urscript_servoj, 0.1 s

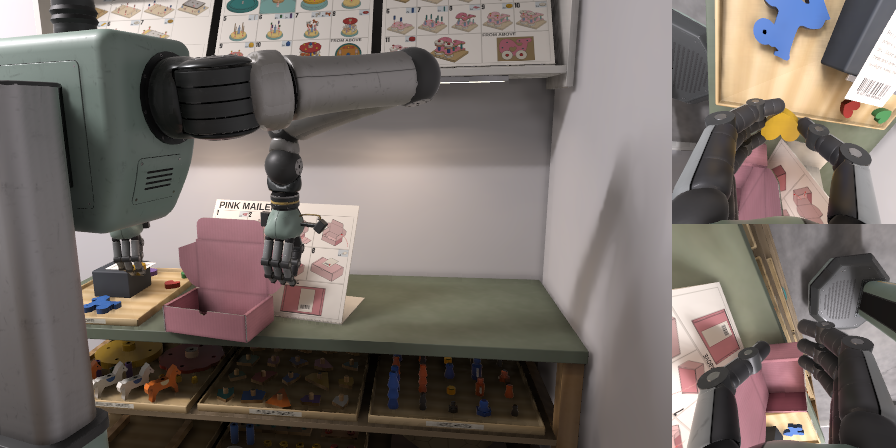R joints 99 41 -112 130 -71 -9 -2, 400 -161 165, 7 3 -100, -100 2 -7, 30, tips 0 -25 145, 23 23 147, 0 23 147, -23 23 147. L joints 97 61 -117 123 -66 -18 -7, 448 303 126, 17 3 -99, 90 41 16, 32, tips 0 23 144, 23 -8 142, 0 -27 147, -23 -26 147. Torso joints 862. Base. Camera -587 -683 508, 90 37 -21, 38 -93 -2
servoj([1.7296, 0.7084, -1.9543, 2.2763, -1.2417, -0.1569, -0.0266]) # right
rq_move(195) # right
set_thumb([0.000, -0.025, 0.145]) # right
set_index([0.023, 0.023, 0.147]) # right
set_middle([0.000, 0.023, 0.147]) # right
set_ring([-0.023, 0.023, 0.147]) # right
servoj([1.6871, 1.0590, -2.0497, 2.1398, -1.1549, -0.3113, -0.1207]) # left
rq_move(190) # left
set_thumb([0.000, 0.023, 0.144]) # left
set_index([0.023, -0.008, 0.142]) # left
set_middle([0.000, -0.027, 0.147]) # left
set_ring([-0.023, -0.026, 0.147]) # left
set_torso([0.862])
set_base([0.000, 0.000, 0.0000])

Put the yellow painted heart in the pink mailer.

servoj([1.7305, 0.7086, -1.9540, 2.2803, -1.2426, -0.1576, -0.0233]) # right
rq_move(194) # right
set_thumb([0.000, -0.025, 0.146]) # right
set_index([0.023, 0.024, 0.147]) # right
servoj([1.6806, 1.0798, -2.0550, 2.1791, -1.1378, -0.3801, -0.1128]) # left
rq_move(219) # left
set_thumb([0.000, 0.010, 0.139]) # left
set_index([0.023, -0.009, 0.142]) # left
set_middle([0.000, -0.015, 0.144]) # left
set_ring([-0.023, -0.015, 0.144]) # left
set_base([0.000, 0.000, -0.0001])
